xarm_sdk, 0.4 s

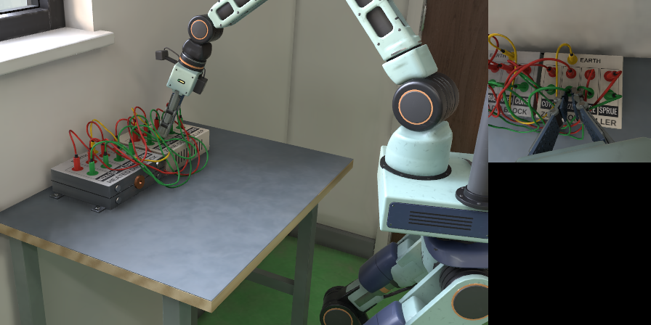R 636 -152 89, 37 0 -93, 2 -100 1, 10. Base. Camera 200 1249 640, 15 -90 -40, -98 -18 3
arm.set_servo_cartesian([636.1, -151.7, 89.2, 179.4, -22.0, 1.1])
arm.set_gripper_position(64)
base.move(0.0, 0.0, 0.0)

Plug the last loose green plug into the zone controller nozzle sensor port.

arm.set_servo_cartesian([636.1, -151.7, 89.2, 179.4, -21.9, 1.1])
arm.set_gripper_position(127)
base.move(-0.1, 0.0, 0.0)
